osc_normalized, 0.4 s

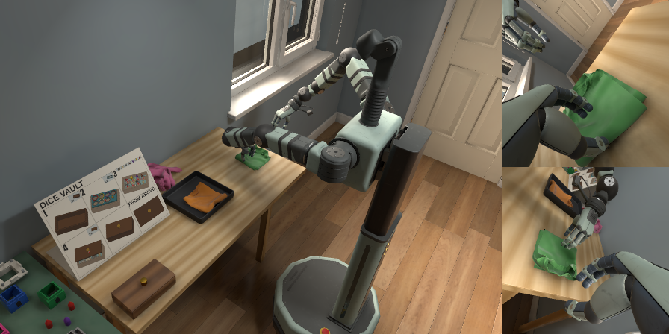R 520 -230 123, 6 14 -99, 51 85 15, 29, tips 12 18 104, 20 60 105, 5 60 105, -8 34 56. L 565 -30 40, 0 -6 -100, 9 99 -6, 40, tips 13 -13 105, 20 -66 105, 5 -66 106, -8 -34 55. Base. Camera -263 1276 1194, 41 -67 -62, -82 -57 8

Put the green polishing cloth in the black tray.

[0.000, 0.000, 0.000, 0.000, 0.000, 0.000, 0.26, 0.000, 0.000, 0.000, 0.000, 0.000, 0.000, 0.000, 0.000, 0.000, 0.000, 0.000, 0.000, -0.002, 0.004, -0.099, -0.021, 0.003, -0.023, 0.01, 0.000, 0.000, 0.000, 0.000, 0.000, 0.000, 0.000, 0.000, 0.000, 0.000, 0.000, 0.000, 0.000, 0.000, 0.000]
